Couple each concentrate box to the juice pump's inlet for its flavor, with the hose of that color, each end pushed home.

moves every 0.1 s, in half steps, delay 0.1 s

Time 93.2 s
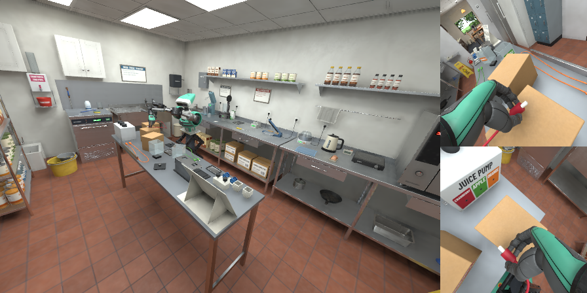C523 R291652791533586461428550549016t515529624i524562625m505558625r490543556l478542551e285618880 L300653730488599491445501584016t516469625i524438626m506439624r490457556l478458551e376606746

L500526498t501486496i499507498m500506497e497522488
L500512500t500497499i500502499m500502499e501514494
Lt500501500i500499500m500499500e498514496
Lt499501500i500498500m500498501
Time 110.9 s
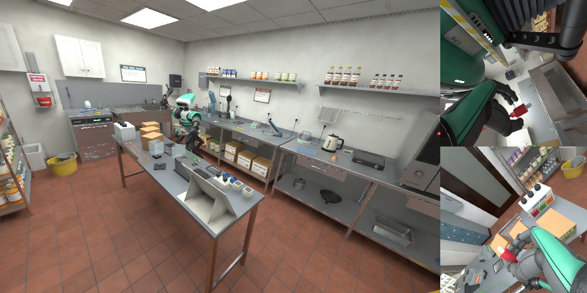C523 R330575797538534414413546479016t514529624i523561625m506559625r490543556l478542551e294604892 L347691806413514548454515413036t515479625i524428625m507428625r490460566l478461560e438655714

L485502510
L491502505
hold
hold
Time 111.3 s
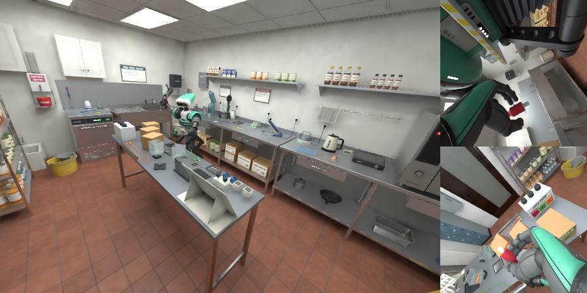C523 R330575797538534414413546479016t514529624i523561625m506559625r490543556l478542551e294604892 L343692808414514548454515413036t515479625i524428625m507428625r490460566l478461560e434657714

hold
L500498500t500493500i500505500m500505500
L502496498
Lt500493500i500505500m500505500
Lt500494500i500505500m500505500
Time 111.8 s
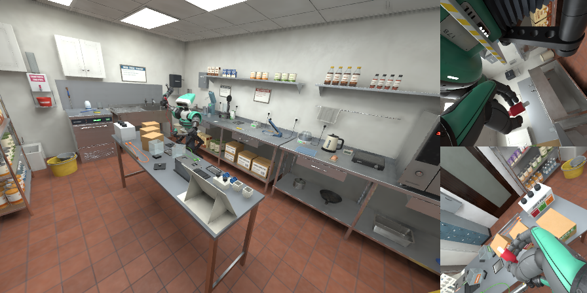C523 R330575797538534414414546479016t514529624i523561625m506559625r490543556l478542551e294604892 L343692807413514548454515413026t515473625i524432625m507432625r490460566l478461560e434657714

Lt500495500i500505500m500505500
Lt500495500i500505500m500505500
Ri499490497 Lt500495498i500502499m499503499
Lt501484495i499507498m499507497r500500498l501499498
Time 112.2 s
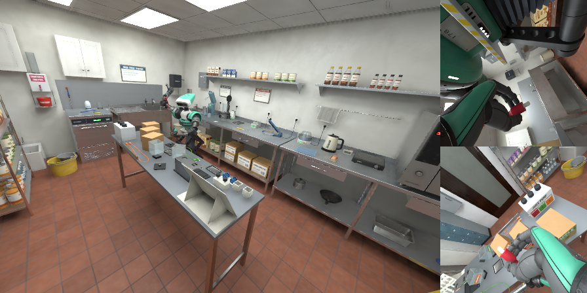C523 R330575797538534414414546479016t514529624i523561625m506559625r490543556l478542551e294604892 L344691807413514548454515413019t515470625i524436626m507436626r490460566l478461560e434657714

Lt503474490i498511496m499511495r500500497
Lt503471488i498513495m499513494l501500497
R498500500502500500500 Li498514495m499514494r500500497l500500497
R489510505506498503500 L498494498496502502500t503473489r500500497
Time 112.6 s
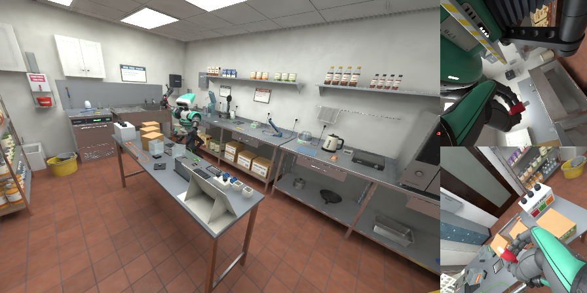C523 R330575797538534414413546479016t514529624i523561625m506559625r490543556l478542551e294604892 L344692807413514548454515413016t515467624i524436625m506437625r490460563l479461557e434657714

R477522508514498503500 L497486494490506503500i498515495r500500497l501500498
R458538514524496504500 L495474489481510504500r500500497l501499498
R442550518531494507500 L493466485477514508500
R433562521535494510500 L492460483473516507500r500499497l500500498
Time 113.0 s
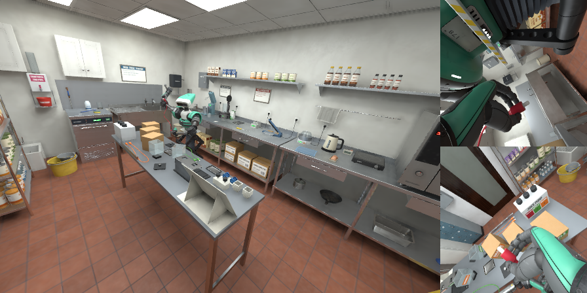C523 R324581799539545420413545483016t514529624i523561625m506559625r490543556l478542551e294606892 L343688806415516551449506414016t515467624i524436625m505437625r490460559l479460554e432652713

R431564521537494510500 L492460481469516507500l500500498
R430566517539494510500 L492458481469516509500
R429566511539492510500 L492456481469518509500e474408497
R426566500537494508500 L490456481469518509500t502473489r499499499l500499499
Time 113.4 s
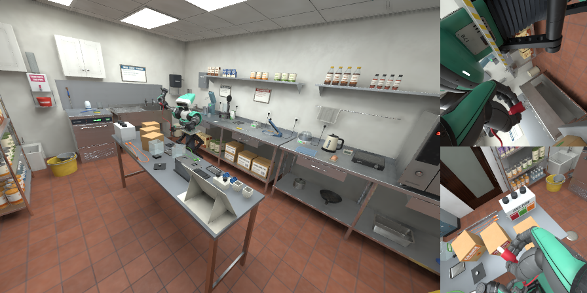C523 R309595803539567437410543490016t514529624i523561625m506559625r490543556l478542551e293611894 L342680802421522556440486421016t515467624i524436625m505437625r491459557l479460552e427635710

R423566490533494508500e493506491 L488456479469516509500
R422564478529496507500 L484456478469516509500
R423560470527496509500 L484458478469518507500r500498499l500499499
R424558458523496508500 L480458478469518507500
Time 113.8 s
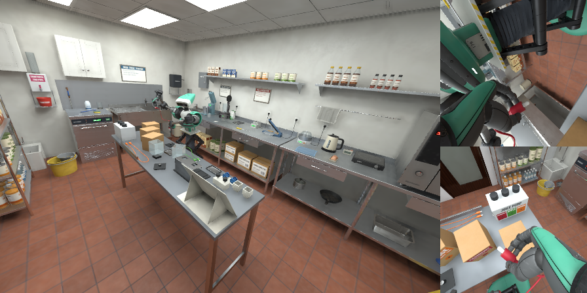C523 R293609801538581455408540495016t514529624i523562625m506559625r490543556l478542551e291613892 L339671798426531560433465435016t515467624i524436625m505437625r490458556l478459551e423618711

R423554450519496506500 L476458475469516509500
R425550444517498506500 L472458475469516509500
R426548442515498506500 L472458475469516509500
R428548440515498506500 L469460473469518509500
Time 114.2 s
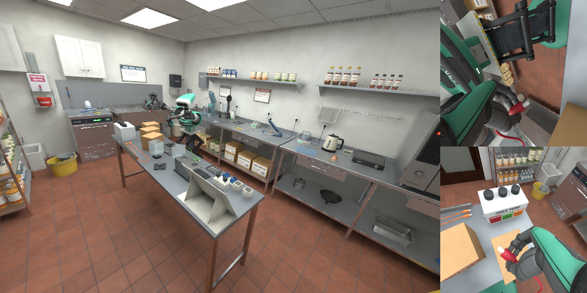C523 R278621792536588469407537498016t514529624i523562625m506559625r490543556l478542551e287613882 L335663793432541560428449453016t515467624i524436625m505437625r490457556l478458551e419605716

R426550438515498506500 L467460472471516509500
R428550440514498505500e491494437 L463462470471516509500
R430552442514498505500e495492437 L461464470469516509500
R435556447512498505500 L459468470469518509500
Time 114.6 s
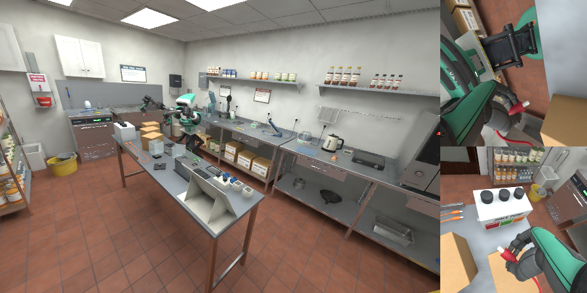C523 R263632780534592481406535500016t514529624i523562625m506559625r490543556l478542551e284612869 L328655787436550559427437474016t515467624i524436625m505437625r490457556l478458551e415596721

R443564452512500505500 L459470472469516509500e468464537
R452570459510500505500 L459474472469516509500e470466537
R461576466506500505500 L459478472469516509500e470472535
R471580473504500504500 L459482472469516509500e470480533
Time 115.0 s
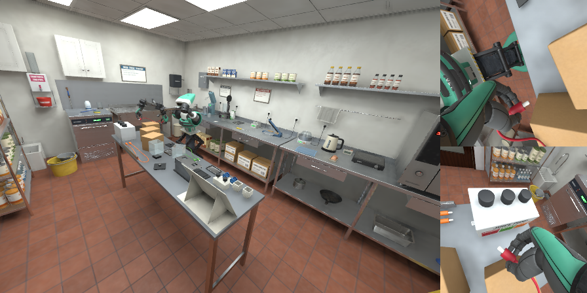C523 R251645772532594489405532502016t515529624i523562625m506559625r490543556l478542551e284613857 L319650781440559554429429498016t515467624i524436625m505437625r490457556l478458551e408589728

R478580480 L459484474469516509500e472480533
R487580487502500502500 L459488474469516509500
R493580491 L459488474469518509500
R496582496 L459492474469518509500
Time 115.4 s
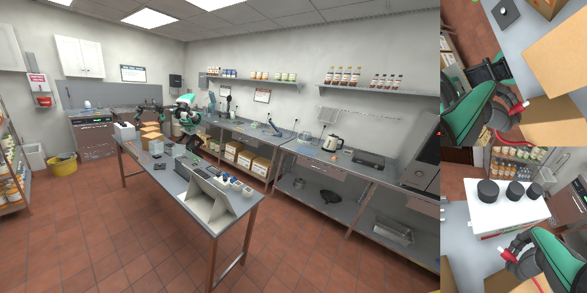C523 R247662768531595492405531502016t515529624i523562625m506559625r490543556l478542551e283619853 L311647775442566547435428522016t515467624i524436625m505437625r490457556l478458551e402585735

R496580498 L459494474469516511500
R498580498t501527490 L462496476471514509500
R498578498 L466496478475514507500
R498564498 L476496483481510506500
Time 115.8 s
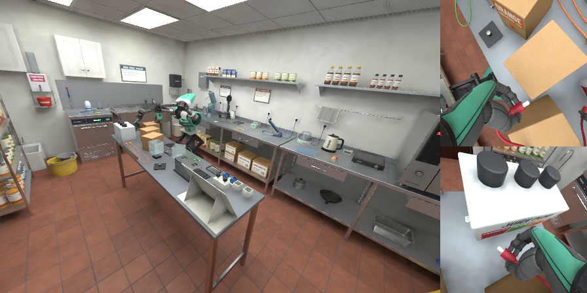C523 R247679767531595492405531502016t515529624i523562626m506558625r490543556l478542551e282625853 L303646769443572539443431544016t515467624i524436625m505437625r490457556l478458551e396583741

R500546498 L483498488487506505500
R500524498 L492498495
R500508500 L498498498498500502500
hold
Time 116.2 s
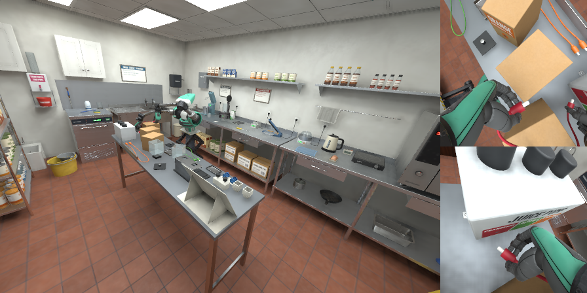C523 R246688767531595491405531502016t515529624i523562626m506558625r490543556l478542551e282629853 L299646767443574536446433552016t515467624i524436625m505437625r490457556l478458551e394583743

hold
hold
hold
R500500498498506500500
R500502496496512500500 Lt501473489m500514493
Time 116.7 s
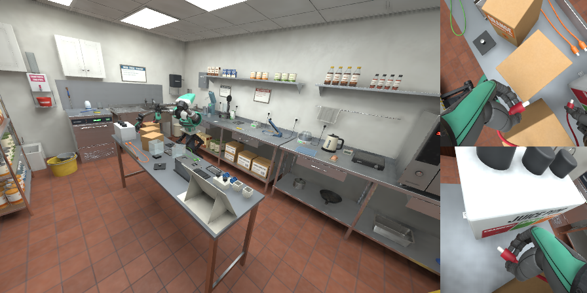C523 R246688767531595491405531502016t515529624i523562626m506558625r490543556l478542551e282629853 L300646767443574536446433552016t515467624i524436625m505437625r490457556l478458551e394583743

R501506494496522502500
R501508494496530502500
R501508492494534501500t500527490
R499506490494536501500
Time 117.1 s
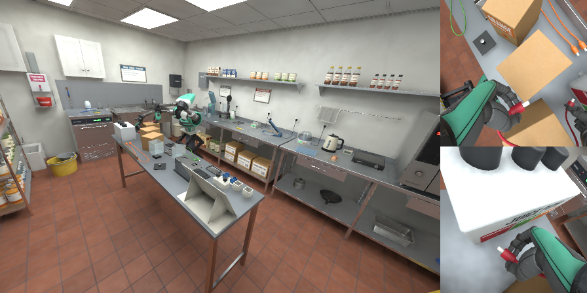C523 R246689765528595483406531518016t515529624i523562626m506558625r490543556l478542551e282629852 L300646767443574536446433551016t514468624i524437625m506437625r490457556l478458551e394583743

R497506490494538501500
R497506490494538501500
R497504490494534503500
R495502491496532504500
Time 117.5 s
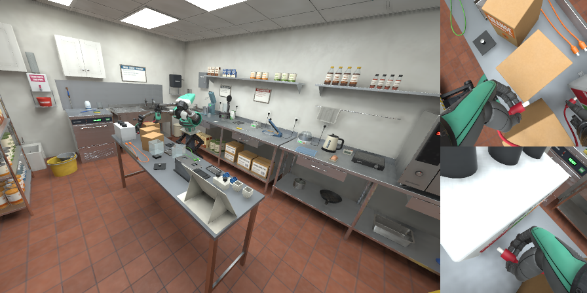C523 R245690763521594473414531540016t514529624i523561625m506558625r490543556l478542551e283630848 L300646767443574536446433551016t514468624i524437625m506437625r490457556l478458551e394583743

R497502494496524502500
R498502496498516502500
hold
hold
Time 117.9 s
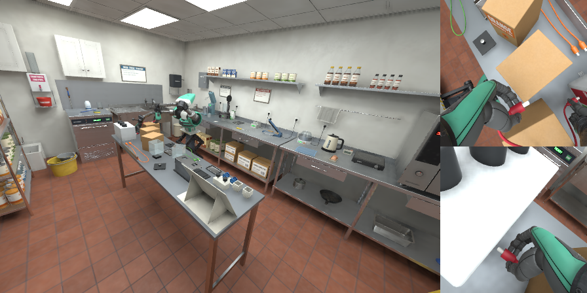C523 R244691761515594468421531552016t514529624i523561625m506559625r490543556l478542551e283631846 L300646767443574536446433551016t514468624i524437625m506437625r490457556l478458551e394583743

hold
R498498496
R495498493
R493498491
R493500491
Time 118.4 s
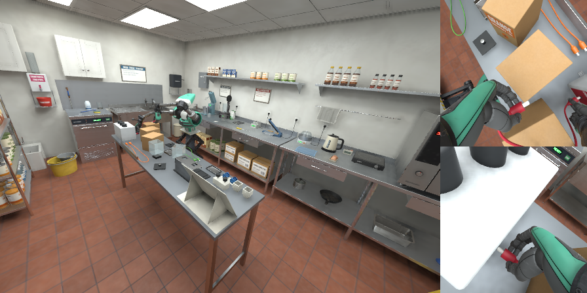C523 R244691761515594468420530552016t514529624i523561625m506559625r490543556l478542551e283631845 L300646767443574536446433551016t514468624i524437625m506437625r490457556l478458551e394583743

R493500493
R493500493
R493500491
R493500489
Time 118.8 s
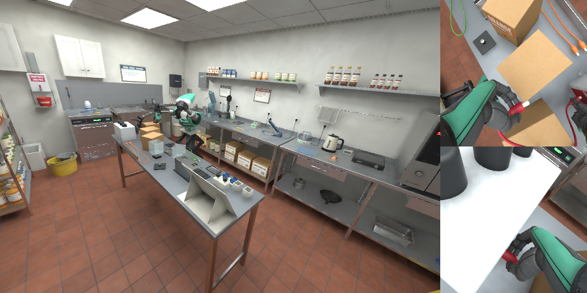C523 R242691760515594468421531553016t513529624i523561625m506559625r490543556l478542551e284631842 L300646767443574536446433552016t514468624i524437625m506437625r490457556l478458551e394583743

L500500498500502500500
hold
hold
hold
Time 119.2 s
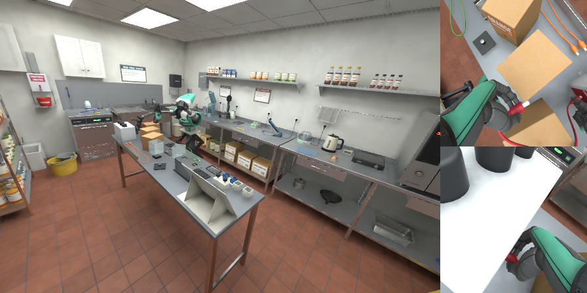C523 R241691759515594468421530553016t512529624i523561625m506559625r490543556l478542551e284631841 L300646767443574536447433552016t514468624i524437625m506437625r490457556l478458551e394583743

hold
R499498494t506538482i498484494m499480489
R497498492t507543477i498481492m499477487
R495498489t508546475i498478491m498475486
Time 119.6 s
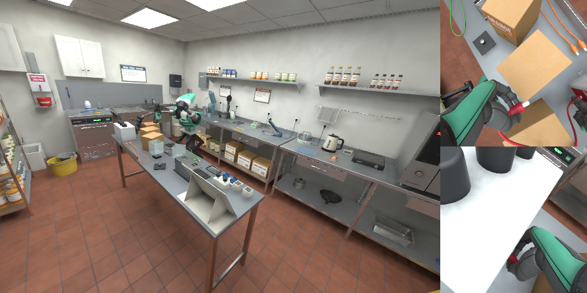C523 R241691759515594468421530553015t512530623i522561625m506559625r490543556l478542551e284631841 L300646767443574536447433552016t514468624i524437625m506437625r490457556l478458551e394583743

R491498487498500500500
R490498483
R486498478
R487498474i492480490m498477487
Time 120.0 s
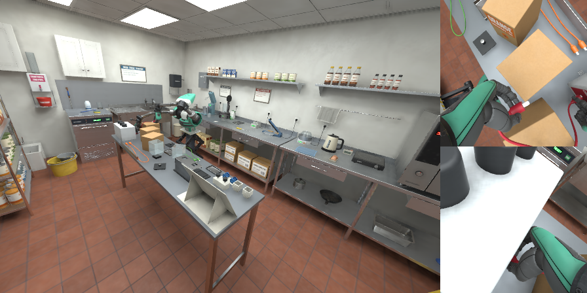C523 R240691759515594469421531554014t511529624i527558625m507558625r490543556l478542551e285631839 L300646768443574536447433552016t514468624i524437625m506437625r490457556l478458551e394583743

R485498474
R486500476
Rt514546476i501479490
hold
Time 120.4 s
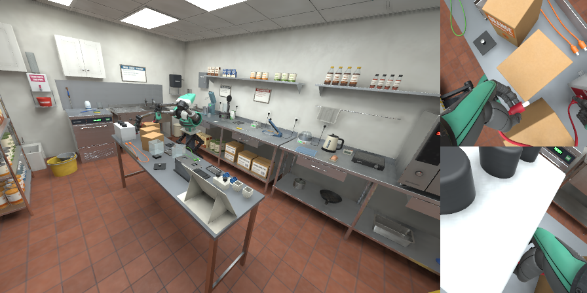C523 R239690757515594469421531553014t504529623i516558624m505558625r490543556l478542551e285632837 L300646767443574536447433552016t514468624i524437625m506437625r490457556l478458551e394583743

R492502483
Lt502474490i497515495
R493502485t516545477i504480491
R499502490t516543479i504481492m500478488
R505502494t512533488i504485494m500483492
R506502497t503512497i500495498m500494497
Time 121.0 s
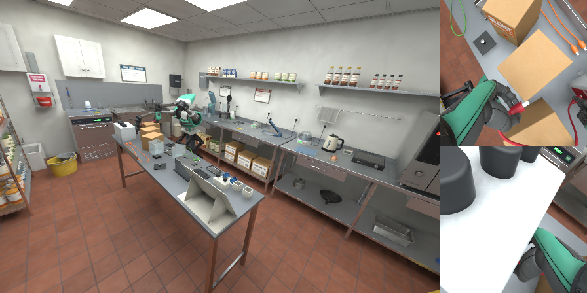C523 R239690757515594468421531553014t505529623i518558624m505558625r490543556l478542551e285631837 L300646767443574536447433552016t514468624i522437625m506437625r490457556l478458551e394583743

R507502495t497500500i494500500m501500500
R506502497t498499500i495501500m502501500
R508502499500500500500t499499499i498501499m500501499
R515502510502510498500t499499499i499501499m500502499
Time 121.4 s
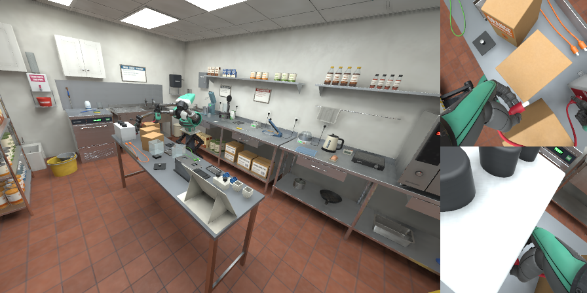C523 R240690757515593468421531553019t505526624i517560625m505560626r490543556l478542551e284631839 L299646767443574536446433552016t514468624i522437625m506437625r490457556l478458551e394583743

R522502518505520494500t501499500i500502500m501504500r500499501l500499501
R520502518505524492500t511504501i503502501m502500500r500497510l501497509
R517500514503522494500t511513499i507500500m502498499r500498509l501497507
R515502510503522494500t509524494i505493498m501491496r500500504l501499503
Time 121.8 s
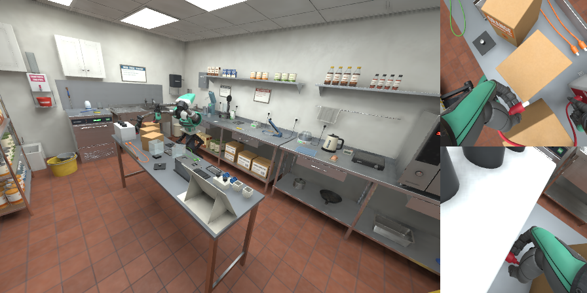C523 R243691760514594468428532562023t507525624i517563625m505563625r490541559l478541553e284631840 L300646767443574536447433552016t514468624i522437625m506437625r490457556l478458551e394583743

R513502509505522494500t502500501i503502501m501503501r500500502l500500502
R515504510505522492500t501495502i502502501m500505502r500500502l500500502
R515504512505520494500t501492502r500500502
R511502507502514496500t500496501i501501500m500502500r500500501l500500502
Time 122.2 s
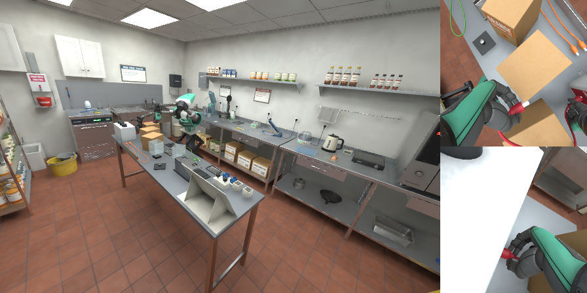C523 R246692762513594468440533573016t515532624i523564625m506562625r490540565l479539559e285632839 L300646767443574536447433552016t514468624i522437625m506437625r490457556l478458551e394583743

Rt500499500
Rt500501500
Rt500505500i499497500m500497500l499500500
Rt500507500i499495500m500495500l499500499
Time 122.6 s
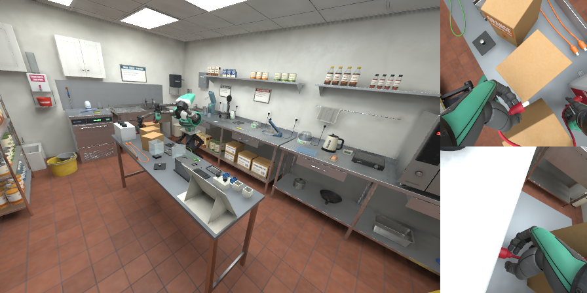C523 R247692763512594469446533577021t515528625i524565625m506564625r490541566l480539560e285632838 L299646767443574536447433552016t514468624i522437625m506437625r490457556l478458551e394583743

Ri500495500
Rt500506500i500494500m500495500
Rt500506500i500494500m500495500
Rt500506500i500494500m500495500
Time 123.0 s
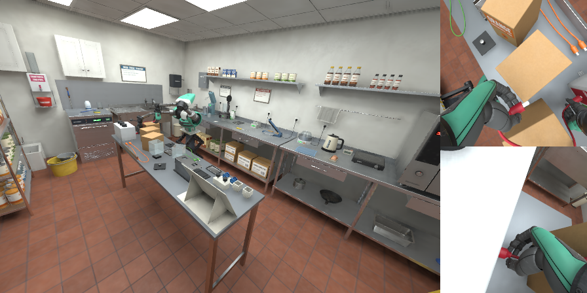C523 R247692763513594469446533577008t515536625i524559626m506559625r490540566l479539560e285632838 L299646767443574536447433552016t514468624i522437625m506437625r490457556l478458551e394583743

Rt500500499i500494500m500495500
Ri500494499m500495500 Lt501473490i499515495
Ri500493499m500495500
Ri500499500m500495500
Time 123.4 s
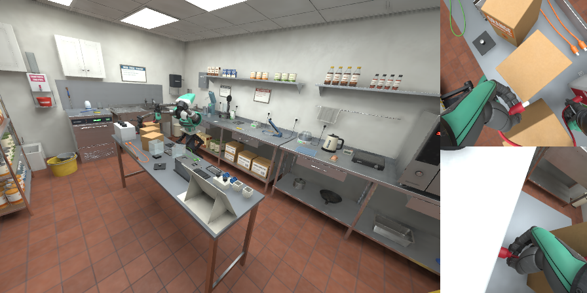C523 R247692763513594469446533577000t515537625i524552626m506552625r490540566l479539560e285632838 L300646767443574536447433552016t514468624i522437625m506437625r490457556l478458551e394583743

R502496500t501507498i498496498m500497498
R502494496t503522492i496489496m499492495r500500498l500500498
R501494494t505534484i495483492m498487491r500500497
R499494494t505536480i494480490m498485490r500500497l500500497
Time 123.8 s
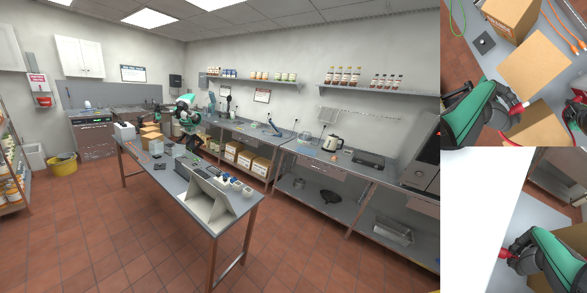C523 R247692763513594469446533577000t515539624i524551626m506548624r490540566l479539559e285632838 L299646767443574536447433552016t514468625i522437625m506437625r490457556l478458551e394583743

R495494491t505531484i495481491m498487492r500500497
R491494491t505533481i495480490m498486491r500500497l500500498
R489494489r500500497l500500498
R487494487r500500497l500500498
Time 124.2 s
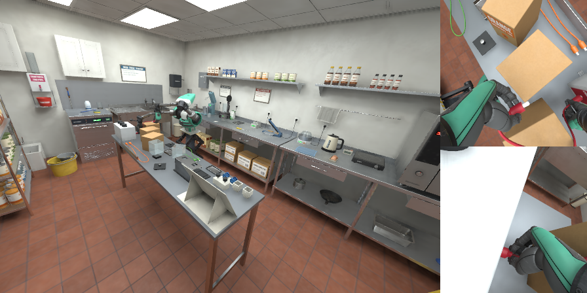C523 R247692762513594469446533577000t514542623i523551626m506546623r490540562l479540556e286632836 L300646767443574536447433552016t514468625i522437625m506437625r490457556l478458551e394583743

R484494484l500501498
R482494482r500501497l500501498
R480494480
R478494480i495479490l500501498
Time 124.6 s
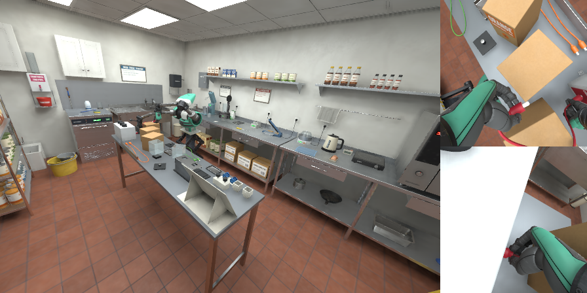C523 R247692762513594470446533578000t513542623i523551626m506547623r491540559l479541553e286632835 L300646768443574536447433552016t514468625i522437625m506437625r490457556l478458551e394583743

R476494477r499501498
hold
Rt507534481r499501499l500500499
Ri495477489r500502499
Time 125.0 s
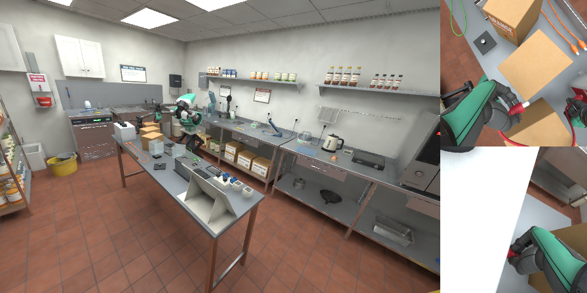C523 R246692761513594470446532578000t514542623i523553626m506545623r490542556l479542551e287632833 L301645768443574536447433552016t514468625i522437625m506437625r490457556l478458551e394583743

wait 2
R478488482
R480484482
R482486478
R485488474
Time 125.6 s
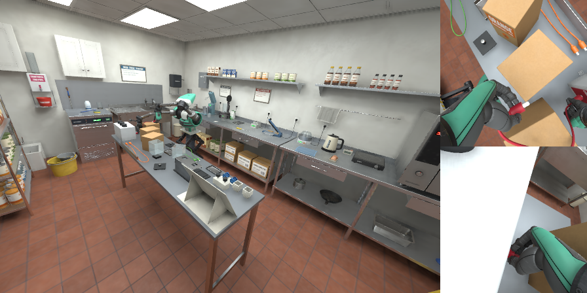C523 R246692761513595470447532578000t515541623i523553626m506545623r490543556l479542551e287632833 L300646768443574536447433552016t514468625i522437625m506437625r490457556l478458551e394583743

R487492474
R484498476
R480500480
R478500484
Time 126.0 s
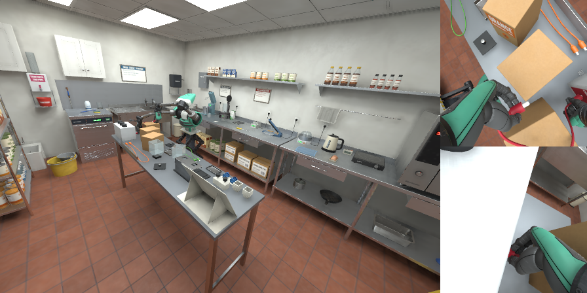C523 R246692761513594470447532578000t515542623i523553627m506545623r490543556l478542551e287632833 L300645768443574536447433552016t514468625i522437625m506437625r490457556l478458551e394583743

R477496488
R475492489
R473488487
R475484485
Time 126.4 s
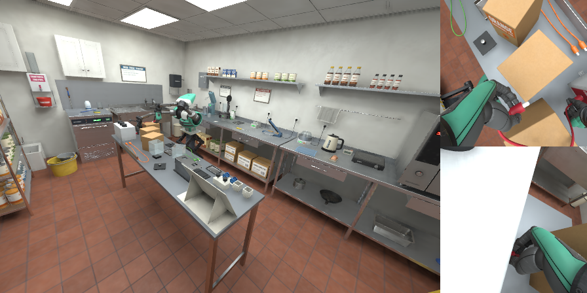C523 R246693761513594470446533578000t515542623i523553626m506544623r490543556l478542551e287633833 L301646767443574536447433552016t514468625i522437625m506437625r490457556l478458551e394583743

R480486484
R482486480
hold
hold
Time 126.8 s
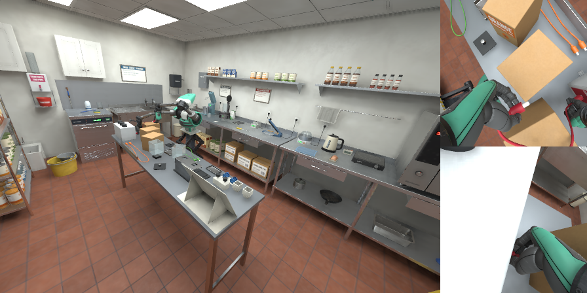C523 R246693761513594470447532578000t515542623i523553627m506544623r490543556l478542551e287633833 L300646768443574536447433552016t514468625i522437625m506437625r490457556l478458551e394583743

hold
R498498498
R500492500
R506490505i494476489
R511490509
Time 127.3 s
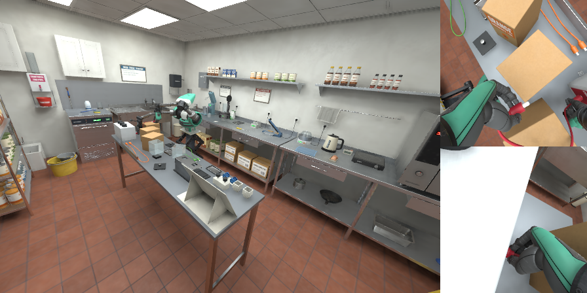C523 R246693761512594469446533578000t516542623i523553626m506543622r490543556l479542551e286632835 L300646767443574536447433552016t514468625i522437625m506437625r490457556l478458551e394583743

R511492509
R509492507t504533481i492477489m499492494
Rt503522489i495486494m500500498r500499502l500499501
Rt500500498i499503499m501515503r500498506l501498506
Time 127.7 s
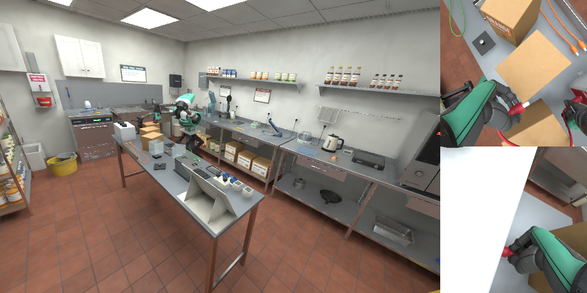C523 R247693762513594469446533577000t516544623i526552626m505541621r490543556l479542551e285632838 L299646766443574536446433552016t514468625i522437625m506437625r490457556l478458551e394583743

Rt499483502i500515500m502525505r500499506l500498505 Lt502472488i499514495m500513494
Rt498479502i498516499r500498508
Rt498480503i499513500m500515503r500499505l499499503
Rt499492501i499505500r500499503l500499503
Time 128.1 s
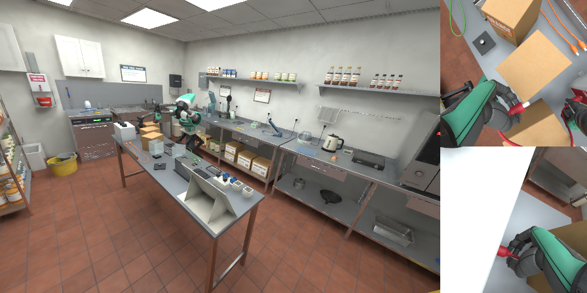C523 R248692762513594469446533577016t515532623i525563626m507563625r490541562l479540556e285632838 L300646767443574536447433552016t514468624i523437625m506437625r490457556l478458551e394583743

Rt500499500r500500501l500500504
Rl500500504
Ri500499500l499500504
hold
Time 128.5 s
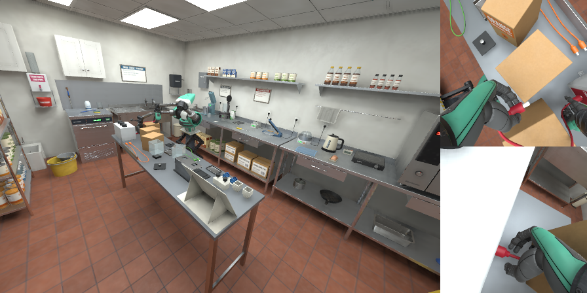C523 R248692763513594469446533577028t515525624i524568626m506568626r490540566l479539560e285632838 L300646767443574536447433552016t514468624i523437625m506437625r490457556l478458551e394583743

hold
hold
hold
R500496502l500500499
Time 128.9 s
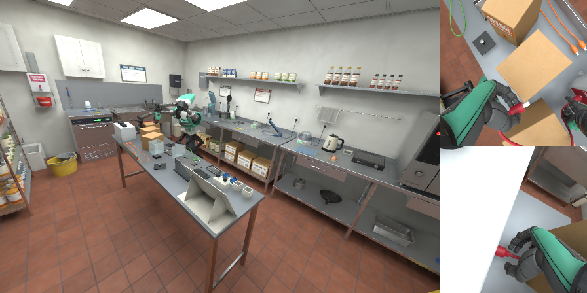C523 R248692763513594469445533577028t515525624i524568626m506568626r490540566l478539562e285632838 L300646767443574536447433552016t514468624i523437625m506437625r490457556l478458551e394583743

R499482506
R497466512500498500500 Lt503473489
R501462512498486502500l500500499
R507468513498474504500l500500498
